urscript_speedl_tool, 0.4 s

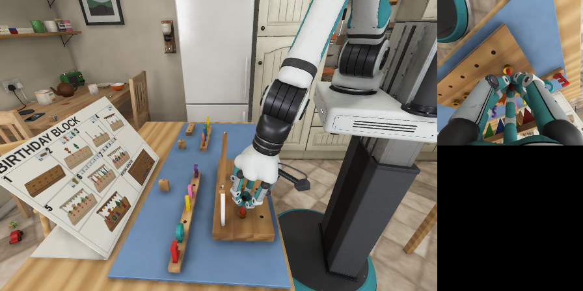R 57 370 368, -24 97 1, -97 -24 4, 7, tips 0 -10 147, 11 -4 147, 8 10 148, -6 10 148, -10 -3 149. Base. Camera 473, -1 51 86, 100 2 0

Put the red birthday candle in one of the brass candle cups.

speedl(in_tool([0.001, -0.001, 0.006, -0.03, -0.01, -0.01]), a=5)
rq_move(255)
set_thumb([0.000, 0.000, 0.000])
set_index([0.000, 0.000, 0.000])
set_middle([0.000, 0.000, 0.000])
set_ring([0.000, 0.000, 0.000])
set_little([0.000, 0.000, 0.000])
set_base([0.000, 0.000, 0.000])
